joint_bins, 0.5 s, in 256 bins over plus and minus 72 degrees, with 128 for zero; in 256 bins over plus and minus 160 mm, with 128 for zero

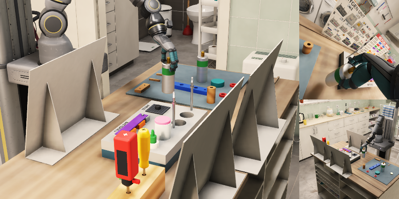R joints -37 19 -20 115 -45 32 88, 500 64 169, -1 0 -100, 82 -57 0, 40, tips 13 13 105, 20 65 106, 5 65 105. Torso joints 583. Base. Camera 1122 -1329 689, -41 82 -39, 90 44 -1

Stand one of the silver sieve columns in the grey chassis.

165 144 137 98 153 123 82 78 128 128 128 128 128 128 128 128 128 128 128 128 128
